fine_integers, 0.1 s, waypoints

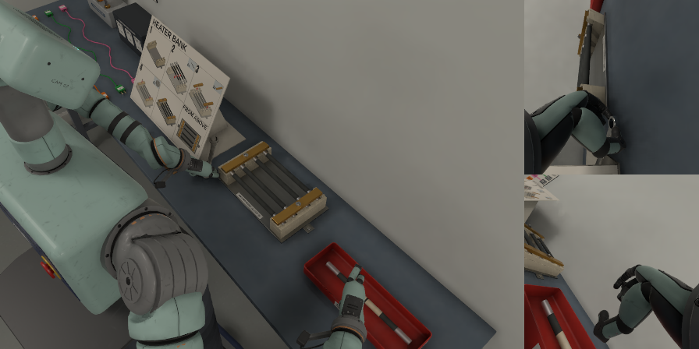R 318 -395 144, 62 25 -74, 69 27 67, 28, tips 13 11 90, 13 67 92, 5 36 63. L 389 156 0, 38 24 -89, -56 83 -1, 8, tips 14 -24 90, 15 -53 91, 5 -37 62. Base. Camera -108 -540 1011, 46 44 -77, 68 -74 -1
31829,-39526,14364,14700,21512,8315,2815,1288,1105,9044,1295,6726,9157,539,3632,6259,38901,15576,-25,-7937,25619,1703,831,1417,-2398,9002,1478,-5298,9115,477,-3681,6198,0,0,0

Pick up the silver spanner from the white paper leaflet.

31820,-39482,14392,14701,21515,8311,2791,1297,1060,9111,1281,6735,9159,540,3633,6269,38879,15638,-184,-7929,25627,1737,0,1517,-3198,8702,1677,-4498,8715,496,-3680,5802,18,-8,6
